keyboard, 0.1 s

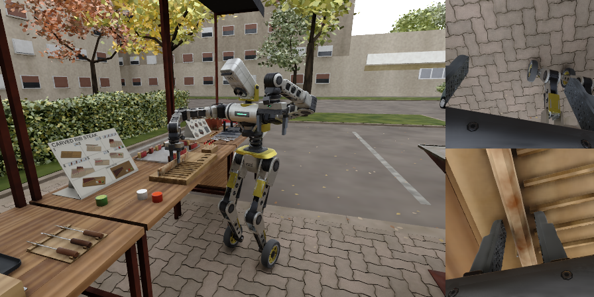R -302 458 1444, 0 100 1, 95 0 -30, 34. L 208 195 1032, 0 100 0, -76 0 65, 110. Base. Camera 518, 0 26 97, 100 1 0

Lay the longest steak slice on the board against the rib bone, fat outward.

R> r3
